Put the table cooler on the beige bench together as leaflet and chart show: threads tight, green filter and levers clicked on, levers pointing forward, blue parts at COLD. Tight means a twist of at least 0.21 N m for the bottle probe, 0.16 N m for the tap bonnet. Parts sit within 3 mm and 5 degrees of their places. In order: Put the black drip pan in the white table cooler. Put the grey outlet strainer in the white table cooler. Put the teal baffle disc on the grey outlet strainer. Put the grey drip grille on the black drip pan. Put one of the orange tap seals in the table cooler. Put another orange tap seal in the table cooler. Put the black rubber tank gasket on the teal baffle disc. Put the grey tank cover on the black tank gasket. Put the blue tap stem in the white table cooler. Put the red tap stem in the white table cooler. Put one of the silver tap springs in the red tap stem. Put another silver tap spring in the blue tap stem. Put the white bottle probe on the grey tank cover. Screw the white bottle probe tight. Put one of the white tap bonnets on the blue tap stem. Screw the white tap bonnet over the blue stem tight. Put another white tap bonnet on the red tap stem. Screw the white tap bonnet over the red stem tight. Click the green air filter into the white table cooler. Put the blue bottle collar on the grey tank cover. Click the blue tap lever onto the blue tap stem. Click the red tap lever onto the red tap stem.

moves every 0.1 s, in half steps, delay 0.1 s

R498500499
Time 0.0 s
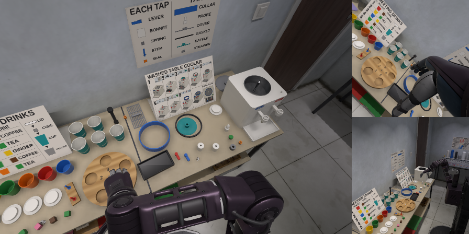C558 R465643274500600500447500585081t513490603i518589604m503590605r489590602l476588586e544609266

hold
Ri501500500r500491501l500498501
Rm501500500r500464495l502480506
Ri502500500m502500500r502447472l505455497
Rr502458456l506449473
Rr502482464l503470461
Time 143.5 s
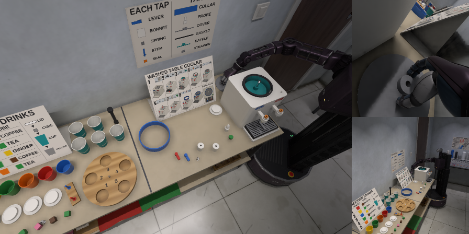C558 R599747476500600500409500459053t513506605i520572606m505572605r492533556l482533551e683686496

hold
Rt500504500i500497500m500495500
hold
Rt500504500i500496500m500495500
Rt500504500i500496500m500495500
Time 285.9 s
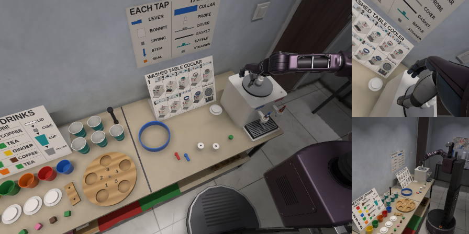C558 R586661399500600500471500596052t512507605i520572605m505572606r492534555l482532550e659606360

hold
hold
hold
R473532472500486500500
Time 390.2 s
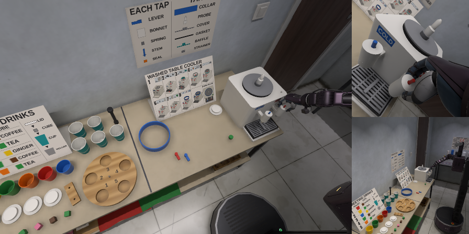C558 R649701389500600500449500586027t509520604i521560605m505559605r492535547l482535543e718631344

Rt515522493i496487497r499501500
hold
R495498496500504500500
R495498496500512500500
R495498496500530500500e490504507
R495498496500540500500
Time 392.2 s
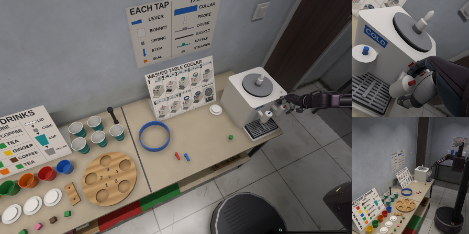C558 R648701389500600500468500595051t512507604i519570606m505571605r491535551l482534546e716632346

Rl500500501
Rr500500502l500500501
Rt500501500
hold
Rr500499501l501500501
R498498499t500503500i500498500m500497499l501499501
R498484499t500505500
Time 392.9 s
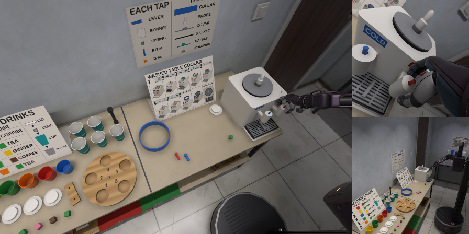C558 R648701389500600500468500595048t512509604i520569605m505569606r491534556l482534549e716632346

R500462497t500502500i500499500m500499500
R496434495t500506500i500497500m500497500r500500499
R491414496t500500501i500499500m500499500
R457424484t500499500e482472517
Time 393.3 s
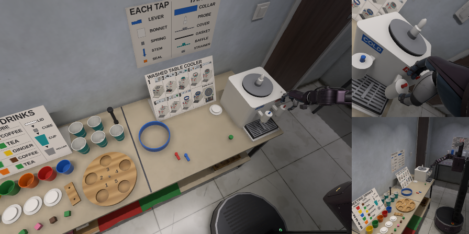C558 R648692389499600500468500595040t512514604i520567605m505566605r491534555l482533550e717630345

R413454469498496499500m500501500e446490537
R383480459e413500552
R374494457500496500500e398502551
R374498454500496500500e388484548
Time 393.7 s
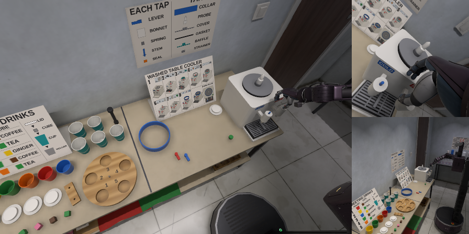C558 R631683383500600499467501594042t512512604i520567605m505566605r491534555l482533550e708627352

R375500452500496500500e374462542
R378508452500496500500
R381522455500496500500e360460519
R395548460500496500500
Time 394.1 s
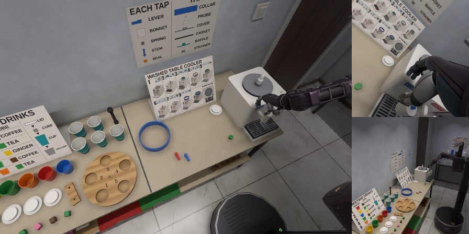C558 R606685374500600499464501593042t512512604i520567605m505566605r491534555l482533550e683623360

R410572469503496500500e394526494
R438602475500496500500e426564489
R468618486e454576485
R489626492500496503500e477594480
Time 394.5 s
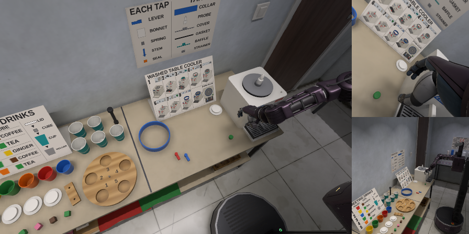C558 R589701368501600499462501592042t512512604i520567605m505567605r491534555l482533550e660626360

R498630496
R502620497502498501500
R504602498
R502566497
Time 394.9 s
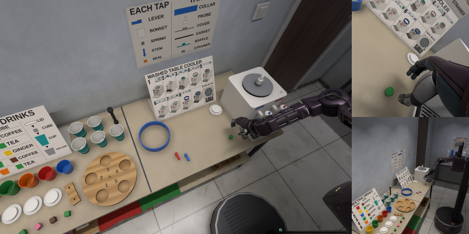C558 R588726368500600500460500592042t512512604i520567605m505567605r491534555l482533550e655644355

R502528497
hold
hold
R501500498
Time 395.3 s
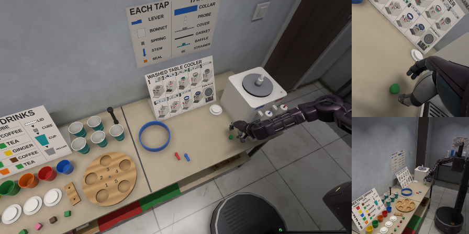C558 R589732368500600500460500592042t512512604i520567605m505567605r491534555l482533550e655650352

hold
R500502500
hold
hold
hold
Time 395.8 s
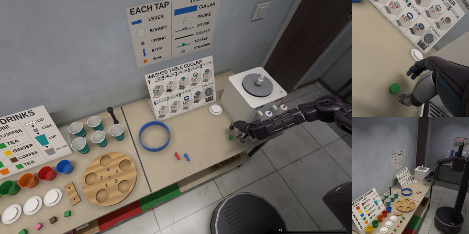C558 R589732368500600500460500592042t512512604i520567605m505567605r491534555l482533550e655650352

R496522499500498500500e488508493
R493546500
R494556498
R497552498
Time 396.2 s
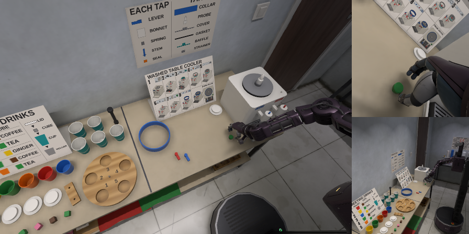C558 R588738368500600500459500591042t512512604i520567605m505567605r491534555l482533550e653652351

R500540497
R500526497
R501512498
hold
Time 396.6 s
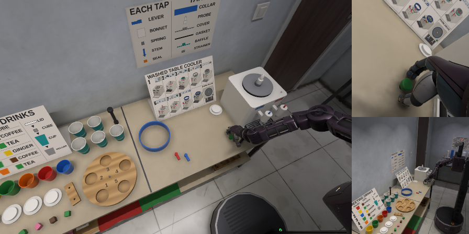C558 R588746368500600500459500591042t512512604i520567605m505567605r491534555l482533550e651659347

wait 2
Rt500505500i500495500m500496500
hold
Rt500505500i500495500m500496500
Rt500504500i500495500m500496500
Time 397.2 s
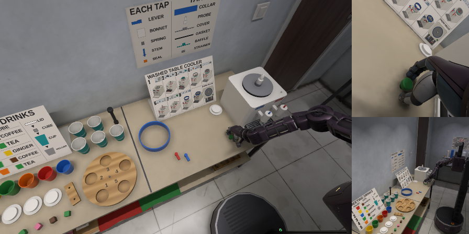C558 R588746368500600500459500591036t512515604i520563605m505564605r491534555l482533550e651659346

Rt500504500i500495500m500496500
Ri500495500m500496500
Rt500503500i500495500m500496500
Rt500504500i500495500m500496500
